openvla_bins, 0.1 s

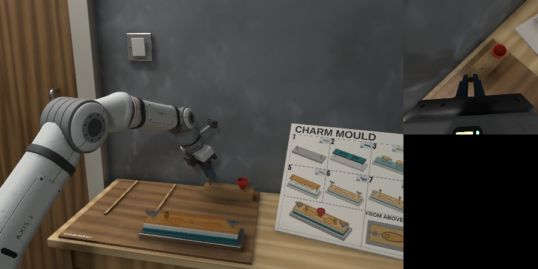R 27 127 1065, 40 75 52, 60 22 -77, 11. Base. Camera 498, 0 -96 -28

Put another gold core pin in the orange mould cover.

127 124 118 128 133 129 15 128 128 128
